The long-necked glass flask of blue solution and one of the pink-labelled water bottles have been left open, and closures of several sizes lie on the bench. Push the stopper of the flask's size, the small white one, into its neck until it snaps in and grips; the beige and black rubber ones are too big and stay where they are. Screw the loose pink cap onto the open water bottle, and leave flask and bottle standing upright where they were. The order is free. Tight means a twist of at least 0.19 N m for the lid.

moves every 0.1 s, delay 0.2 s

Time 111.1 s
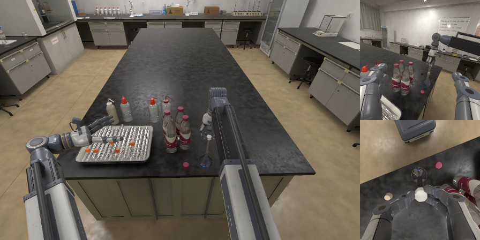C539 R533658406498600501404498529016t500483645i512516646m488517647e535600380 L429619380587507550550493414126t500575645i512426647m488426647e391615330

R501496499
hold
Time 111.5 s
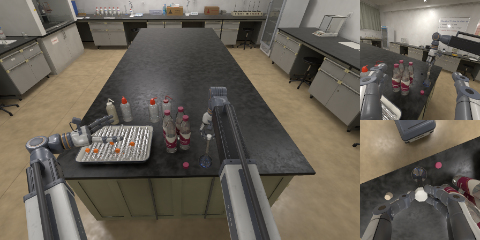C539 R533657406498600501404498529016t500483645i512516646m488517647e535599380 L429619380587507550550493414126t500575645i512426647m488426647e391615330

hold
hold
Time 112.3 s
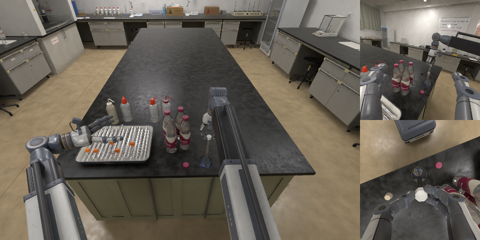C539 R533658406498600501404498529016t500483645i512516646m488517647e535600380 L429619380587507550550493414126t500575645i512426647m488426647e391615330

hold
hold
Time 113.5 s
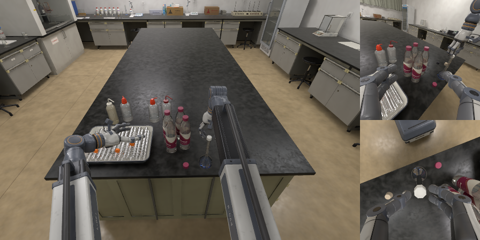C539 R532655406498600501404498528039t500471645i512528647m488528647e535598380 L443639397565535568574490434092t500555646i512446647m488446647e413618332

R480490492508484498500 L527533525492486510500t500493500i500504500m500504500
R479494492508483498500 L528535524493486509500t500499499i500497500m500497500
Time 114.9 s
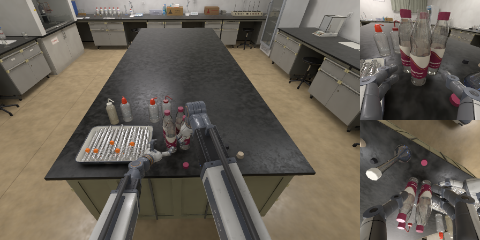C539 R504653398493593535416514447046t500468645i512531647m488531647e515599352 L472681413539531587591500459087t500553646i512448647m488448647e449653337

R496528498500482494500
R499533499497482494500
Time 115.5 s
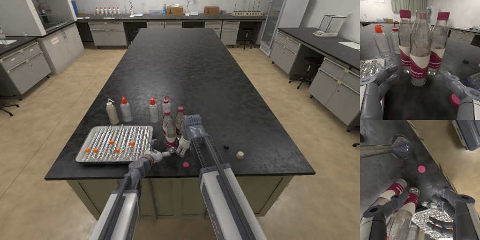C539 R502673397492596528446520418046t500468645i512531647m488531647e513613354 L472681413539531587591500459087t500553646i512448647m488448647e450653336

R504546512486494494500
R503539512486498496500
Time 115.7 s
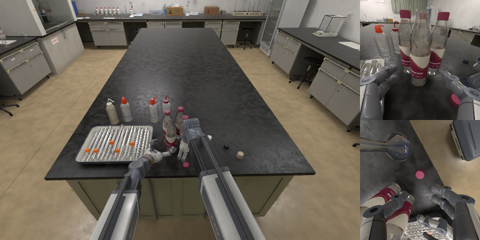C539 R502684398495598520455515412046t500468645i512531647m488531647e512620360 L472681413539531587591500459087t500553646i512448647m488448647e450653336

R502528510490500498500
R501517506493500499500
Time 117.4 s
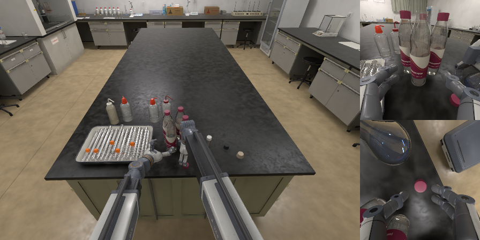C539 R504701403500600500459500409046t500468645i512531647m488531647e510636379 L472681413539531587591500459087t500553646i512448647m488448647e450653336

R500519499 L513505531t500497500i500502500m500502500
R500515499 L513505530t500495500i500503500m500503500
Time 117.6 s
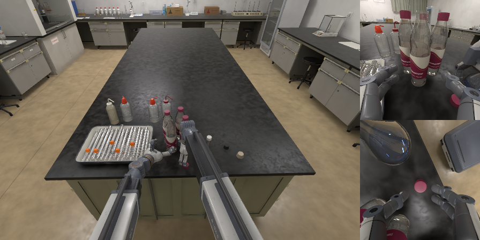C539 R504702403500600500459500409046t500468645i512531647m488531647e510637379 L473681415539531587591500459087t500552646i512448647m488448647e450653338

R500513499 L513506528t500488499i500509500m500509500
R500511499 L511506524t500501500i500502500m500502500
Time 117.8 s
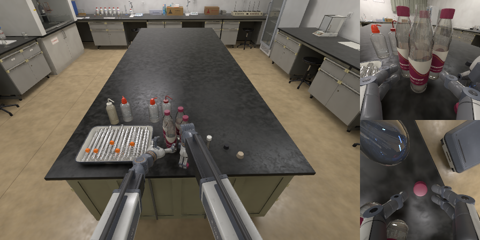C539 R504707403500600500459500409046t500468645i512531647m488531647e510641379 L476682421539531587591500459080t500548646i512450647m488450647e452655344

R500510499 L509505519t500495500i500507500m500507500
R500509499 L507503514t500508500i500497500m500497500
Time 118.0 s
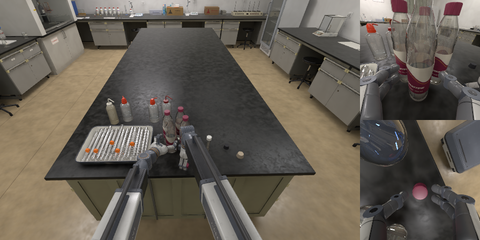C539 R504710403500600500459500409046t500468645i512531647m488531647e509643379 L478684428539531587591500459074t500544646i512453647m488453647e455656351

R500505499 L504501508
Lt500506500
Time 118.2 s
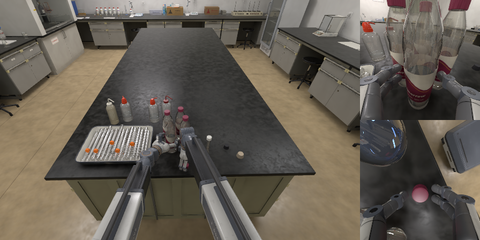C539 R504713403500600500459500409046t500468645i512531647m488531647e509646379 L481686433539531587591500459070t500543646i512456647m488456647e457658357

hold
hold
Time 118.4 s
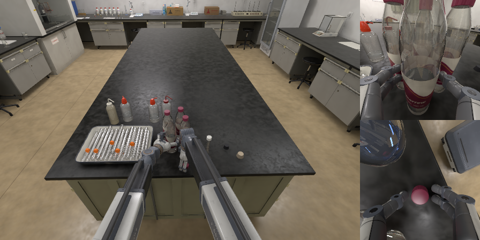C539 R504713403500600500459500409046t500468645i512531646m488531646e509646379 L481686435539531587591500459077t500548646i512453647m488453647e457659358

Rt500504500i500496500m500496500 Lt500495500i500503500m500503500
Rm500495500 Lt500494500i500504500m500504500
Rt500505500i500495500 Li500504500m500504500
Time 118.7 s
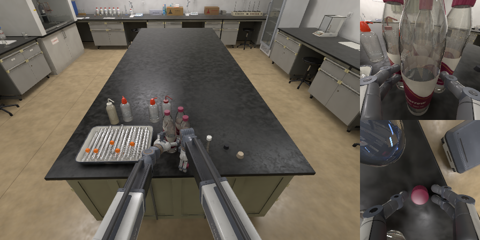C539 R504713403500600500459500409046t500468645i512531646m488531646e510646379 L481686435539531587591500459079t500549646i512453647m488453647e457659358

Rt500505500i500496500m500495500 Li500504500m500504500
Rt500504500i500496500m500495500 Lt500496500i500504500m500504500
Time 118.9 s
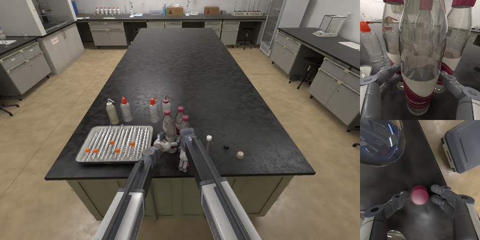C539 R504713403500600500459500409041t500471645i512529646m488529646e509646379 L481686435539531587591500459072t500545646i512455647m488455647e457659358

Rt500504500i500496500 Lt500496500i500505500m500505500
Rt500504500i500496500m500495500 Lt500496500i500505500m500505500
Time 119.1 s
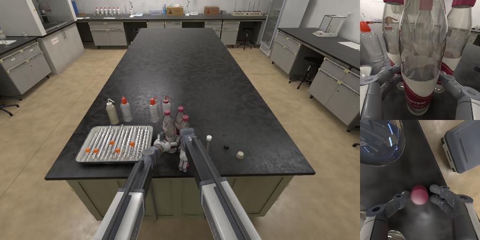C539 R504713403500600500459500409036t500474645i512527646m488527646e509646379 L481686435539531587591500459069t500543646i512457647m488457647e457659358

Rt500504500i500496500 Lt500495500i500505500m500505500
Rt500504500i500496500m500496500 Lt500495500i500505500m500505500
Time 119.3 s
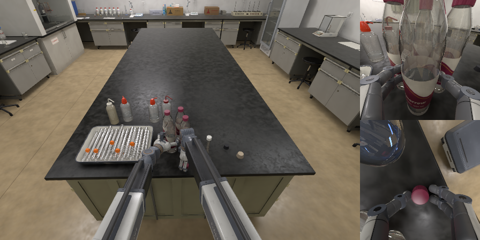C539 R504713403500600500459500409032t500476645i512525646m488525646e509646379 L481686435539531587591500459063t500541646i512460647m488460647e457659358

Rt500504500i500496500m500496500 Lt500500499i500505500m500505500
Rt500501500i500501500m500501500 Lt500499500i500501500m500501500
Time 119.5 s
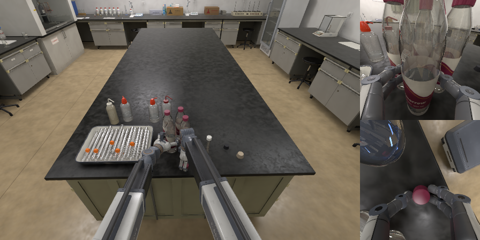C539 R504713403500600500459500409028t500478645i512523646m488523646e509646379 L481686435539531587591500459059t500539646i512463647m488462647e457659358

Rt500508497i500495498m500494498 Lt500490499i500506499m500507499
Rt500516493i500488496m500488496 Lt500480496i500512497m500513497
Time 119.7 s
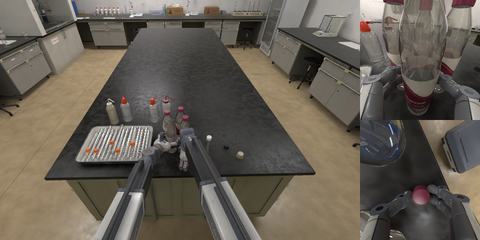C539 R504713403500600500459500409027t500478646i512522646m488523646e509646379 L481686435539531587591500459058t500539646i512464647m488463647e457659358

Rt500522490i500483494m500483494 L500499499t500475494i500518496m500518496
Lm500518496
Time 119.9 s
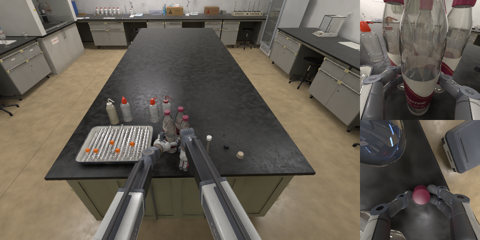C539 R504714403500600500459500409026t500479645i512522646m488522646e509646379 L481686435539531587591500459056t500537646i512464647m488464647e457659358

Rt500519492 Lt500476494i500519496m500519496
R500497500
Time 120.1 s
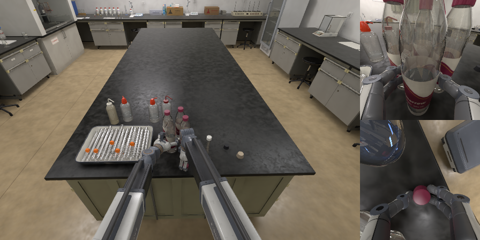C539 R504714403500600500459500409024t500481644i512522646m488522646e509646379 L481686435539531587591500459053t500536645i512465646m488465646e457659358

R500486500
R500471499502500500500
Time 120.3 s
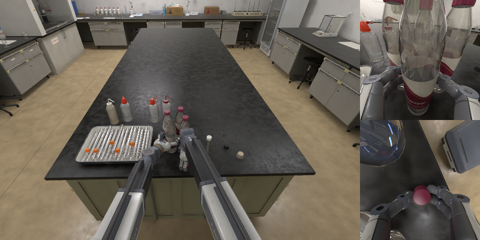C539 R504714403500600500459500409024t500481644i512522645m488522646e509646379 L481686435539531587591500459053t500535645i512466646m488465646e457659358

R500456498506499501500
R500448498511498502500
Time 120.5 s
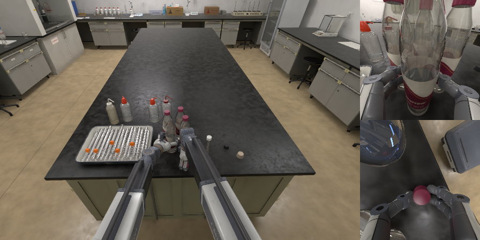C539 R504710403500600500459500409024t500481644i512522645m488522646e509642378 L481686434539531587591500459053t500535645i512466646m488465646e457659358

R499444498515498503500
R499442497517498504500
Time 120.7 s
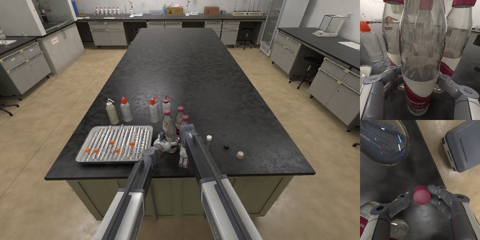C539 R504700403499600506460505408024t500481644i512522645m488522646e510633373 L481686434539531587591500459053t500535645i512466646m488465646e457659357

R498442498516497503500
R498443499514497502500
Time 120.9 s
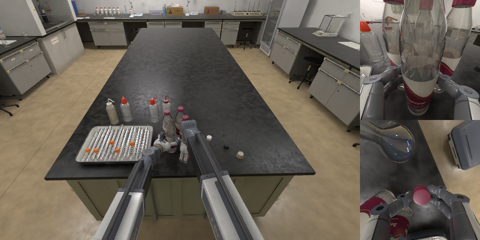C539 R503688403497598518461515409024t500481644i512522645m488522646e512624366 L481686434539531587591500459053t500535645i512466646m488465646e457659358

R495443501510497502500
R493443502505497501500 L500499498
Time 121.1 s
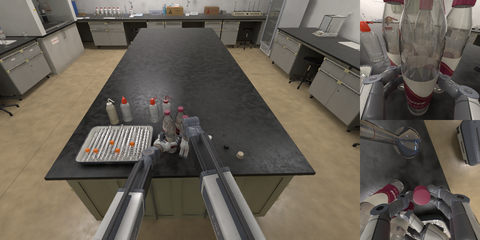C539 R503676403494596529463524410024t500481644i512522645m488522646e513615360 L481686434539531587591500459053t500535645i512466646m488465646e457659358

R489444504498496499500 L502497491
R484447507492496497500 L505496483
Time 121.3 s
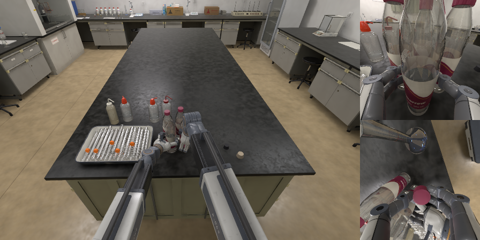C539 R502664404492594534464530411024t500481644i512522645m488522646e512606358 L481686434539531587591500459053t500535645i512466646m488465646e457659358

R477460510487496496500 L507496478
R473476512484497496500 L507496478
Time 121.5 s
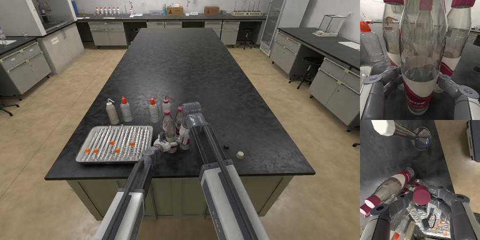C539 R500655404492594533467529410024t500481644i512522645m488522646e511601360 L481686433539531587591500459053t500535645i512466646m488465646e457658356

R474489512484498496500 L507497478
R477496511485498496500 L507497478
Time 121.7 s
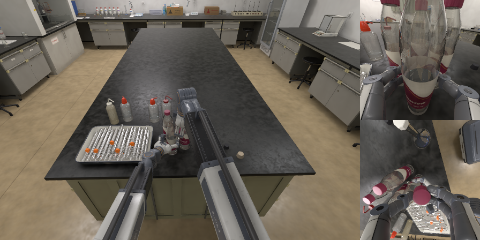C539 R494645407495598521471519406024t500481644i512522645m488522646e503589373 L483686428538531587591500460053t500535645i512466646m488465646e459658350

R483499507489498497500 L506497477
R489500504493499498500 L506497477
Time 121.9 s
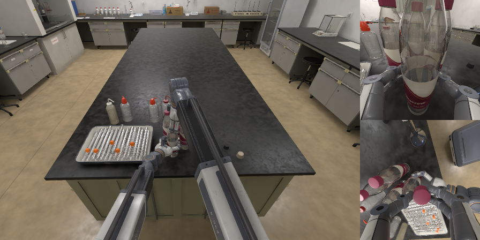C539 R490644409497599512472511405024t500481644i512522645m488522646e499588378 L484686424538531587591500459053t500535645i512466646m488465646e460657348

R495500501 L507498478500501500500
R499499500499500500500 L507499479
